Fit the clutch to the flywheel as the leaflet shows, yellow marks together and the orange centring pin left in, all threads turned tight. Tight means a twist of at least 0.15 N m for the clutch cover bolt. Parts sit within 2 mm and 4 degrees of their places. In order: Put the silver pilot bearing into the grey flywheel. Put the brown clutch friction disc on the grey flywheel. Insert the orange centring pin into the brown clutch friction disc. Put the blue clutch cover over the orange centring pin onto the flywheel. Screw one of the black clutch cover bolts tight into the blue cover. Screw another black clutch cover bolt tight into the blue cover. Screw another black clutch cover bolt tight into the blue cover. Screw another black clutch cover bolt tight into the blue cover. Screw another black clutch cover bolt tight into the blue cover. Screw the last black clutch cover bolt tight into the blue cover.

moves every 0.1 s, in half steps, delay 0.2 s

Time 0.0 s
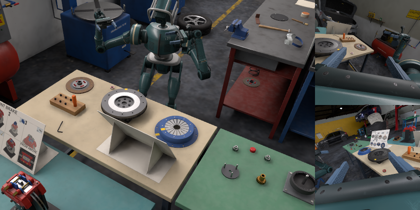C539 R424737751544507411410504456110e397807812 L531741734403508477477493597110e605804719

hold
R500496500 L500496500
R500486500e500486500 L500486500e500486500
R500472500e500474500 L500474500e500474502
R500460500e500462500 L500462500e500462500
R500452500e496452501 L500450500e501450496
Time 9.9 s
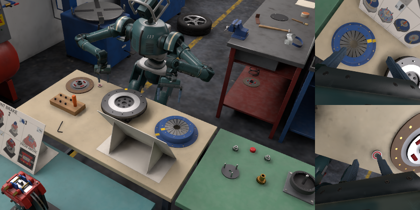C539 R418808687500600500400500491050e374760747 L529767587494590458401500514110e590753642

R489500502
hold
hold
hold
R500524500
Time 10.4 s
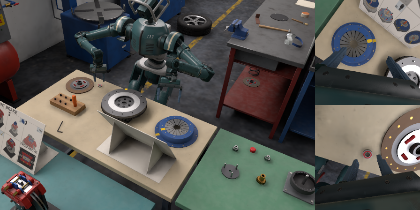C539 R412808688500600500400500491050e373758753 L529767587494590458401500514110e590753642

R500548500
R500552502
R500538500
R500520500
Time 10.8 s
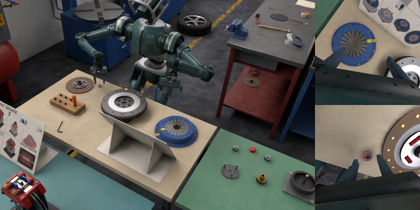C539 R412814688500600500400500491050e373760753 L529767587494590458401500514110e590753642

hold
hold
hold
R500500500500500500460
R500500500500500500460
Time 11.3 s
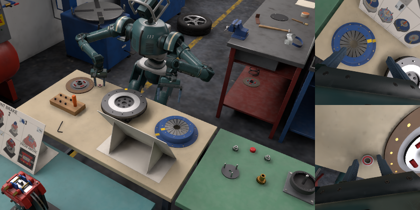C539 R412818688500600500400500491050e374762753 L529767587494590458401500514110e590753642

R500500500500500500460
R500500500500500500464
hold
hold
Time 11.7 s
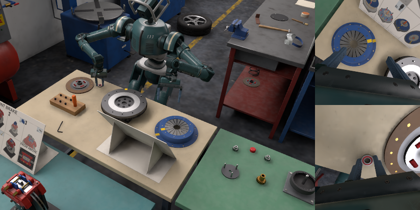C539 R412818688500600500400500491031e374762753 L529767587494590458401500514110e590753642

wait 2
R500468500
R500434500
R503408496
R508400491
R524412468
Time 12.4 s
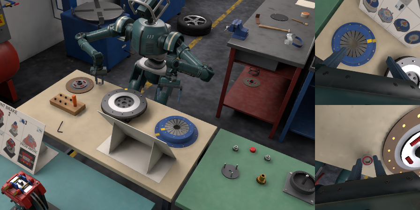C539 R412812688500600500400500491031e373759753 L529767587494590458401500514110e590753642

R540434444500502500500e514470417
R556462424500504500500e523466403
R561486415500506500500e534476400
R564498414e546490400
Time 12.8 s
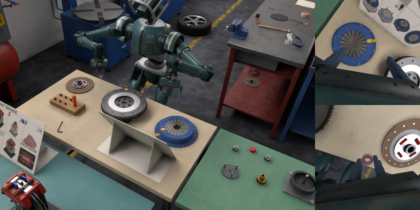C539 R417794682500600500400500491031e374753742 L529767587494590458401500514110e590754642

R564500410498504500500e553498406
R564500412498504500500e558496413
R564500410498504500500
R564502410498504500500
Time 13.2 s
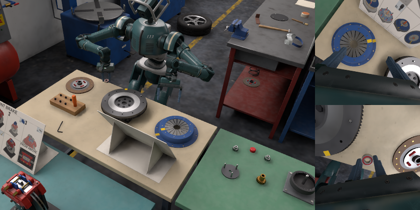C539 R430792664500600501400500495031e383750721 L529767587494590458401500514110e590753642

R564502412498504500500
R564500412498504500500
R564502412498504500500
R559516417498504500500
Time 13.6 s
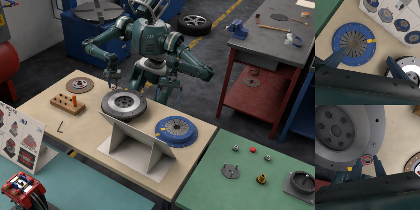C539 R444792646500600501400500498031e398748704 L529767587494590458401500514110e590753642

R549528429498504500500
R530538455
R512540480
R499528496
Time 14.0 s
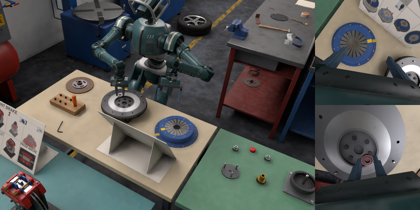C539 R457794629500600501400500501031e416747692 L529767587494590458401500514110e590753642

R498510500
hold
hold
R514512498
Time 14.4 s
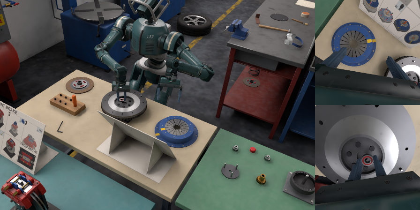C539 R458800626500600500400500501031e419749691 L529767587494590458401500514110e590753642

R527524499
R524530500
R510526500500502500500
R500516500
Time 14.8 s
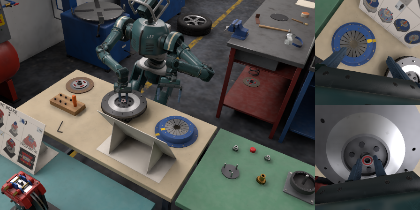C539 R462803626500600500400500501031e421750691 L529767587494590458401500514110e590753642

R500506500
hold
hold
R500502500500500500510
R500502500500500500507
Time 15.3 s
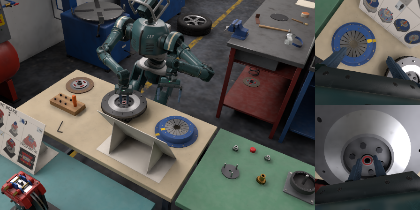C539 R462806626500600500400500502031e423752691 L529767587494590458401500514110e590753642

hold
hold
R500498500
R500494500
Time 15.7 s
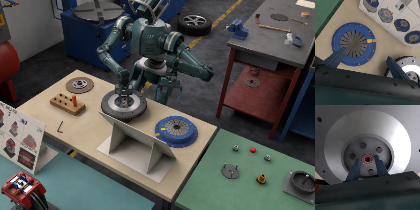C539 R462806626500600500400500502037e423752691 L529767587494590458401500514110e590753642

R500488500
R500486500
R500490500
R500496500
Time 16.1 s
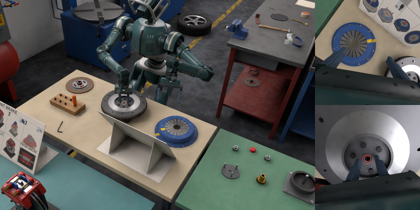C539 R462804626500600500400500502038e423751691 L529767587494590458401500514110e590753642

hold
hold
R500500500500500500480
hold
hold
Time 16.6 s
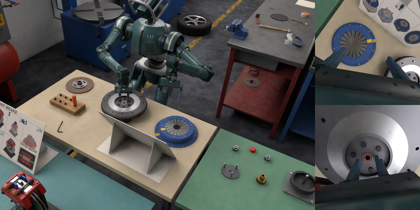C539 R462803626500600500400500502038e422750691 L529767587494590458401500514110e590753642

hold
hold
R500506500
R500512500
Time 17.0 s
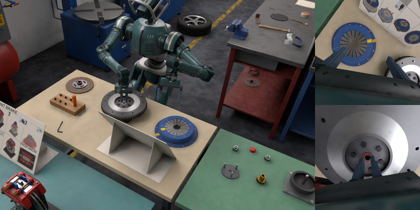C539 R462803626500600500400500502018e422750691 L529767587494590458401500514110e590753642

R500516500
R500518500
R500518500
R500522500
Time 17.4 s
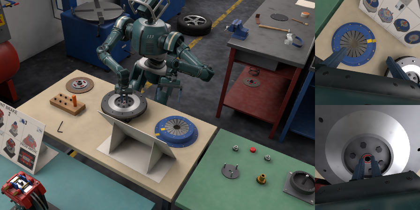C539 R462805626500600500400500502018e423751691 L529767587494590458401500514110e590753642

R500526500
hold
R498526500
hold
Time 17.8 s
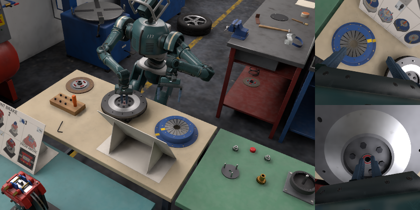C539 R462806626500600500400500502018e423752691 L529767588494590458401500514110e590753642

hold
R496494501500500500529
R489464506500502500500
R468440521497508504500
R444438541495516505500 L500496502
R426462554493522507500
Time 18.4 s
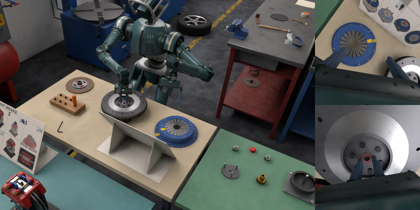C539 R461803626500600500400500502030e421750691 L529768587494590458401500514110e590753642

R416486561492526509500
R411498566492528509500
R411500566490526508500
R411500566491526507500e424512572
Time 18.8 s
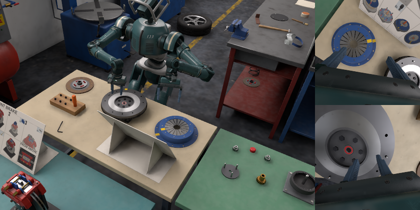C539 R447794637494600495402495517047e404747699 L529767587494590458401500514110e590753642

R411500566491528507500
R414502564491528507500
R412500564490526508500
R414500564491526507500
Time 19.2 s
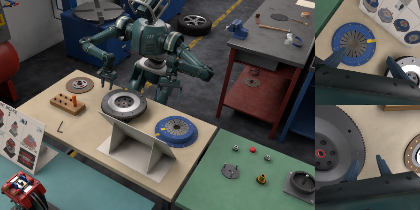C539 R429794650488599490407492536047e388749714 L529767587494590458401500514110e590753642

R412500564489526506500
R411500566487526506500
R414498564489524506500
R414498564489524506500
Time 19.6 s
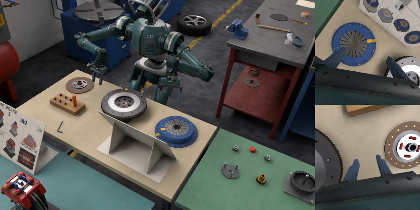C539 R410794664480597484416492554047e376749733 L529767587494590458401500514110e590753642

R414500562487526506500
R414506564485526504500
R418514561487524504500
R435536549489518504500
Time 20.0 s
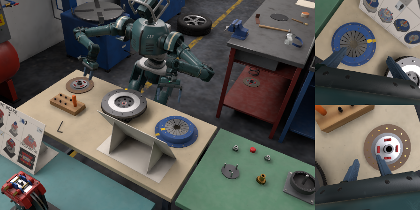C539 R391794677473594479428495569047e371748755 L529767587494590458401500514110e590753642

R453558535491512503500
R477560518496506501500
R491546507
R498526500
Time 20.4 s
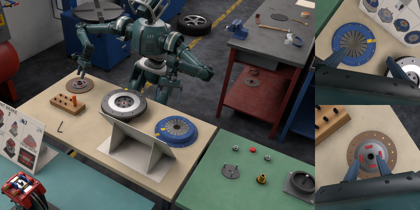C539 R377801688468592475438500579047e371749773 L529767587494590458401500514110e590753642

hold
hold
hold
R502514498e499498494
